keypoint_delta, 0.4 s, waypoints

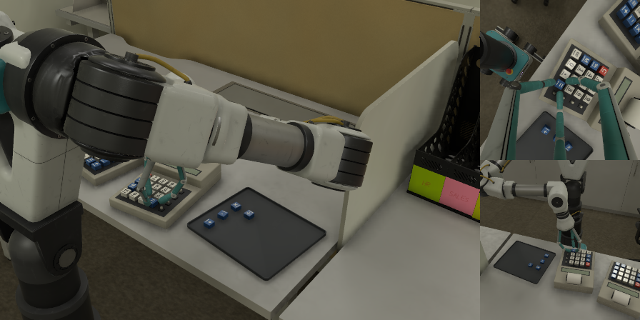R -192 766 1010, -23 97 12, 50 1 86, 26, tips 0 -18 199, 18 10 200, -17 9 200. Camera 821, 1 55 84, 100 -1 0

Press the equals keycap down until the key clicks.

R469489516561509482547508459t500506501i492496500m507496500
